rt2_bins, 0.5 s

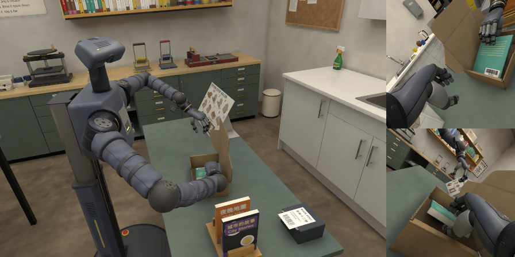R 470 -67 886, 1 53 -85, 1 85 53, 38, tips 15 19 124, 21 71 126, 4 72 125, -12 72 122, -28 74 109. L 471 217 978, 14 -10 -98, -81 56 -18, 36, tips 15 -22 124, 21 -72 125, 4 -72 125, -13 -73 122, -27 -75 109. Base. Camera 348 -1027 1664, 6 88 -47, 99 -10 -6

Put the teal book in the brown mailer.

0 128 128 123 93 128 128 116 128 122 128 128 133 128 128 133 128 128 134 128 128 134 128 128 128 128 128 128 128 161 128 128 128 128 128 128 128 128 128 128 128 128 128 128 128 128 128 128
